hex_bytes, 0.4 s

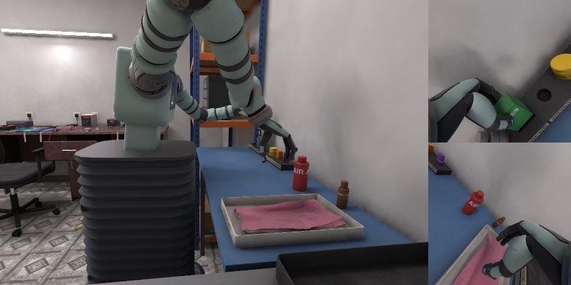R 170 157 588, 0 100 0, 100 0 8, 49, tips 12 9 104, 18 70 105, 4 70 105. L 298 209 1272, 0 100 0, -100 0 -10, 25, tips 13 -18 104, 17 -56 105, 3 -55 106. Base. Camera 308, 0 19 98, 100 -1 0

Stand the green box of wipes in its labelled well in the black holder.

8008008008008008006418008008008008008008008008007F880085280080080EE00800800800800800800800800800800800800
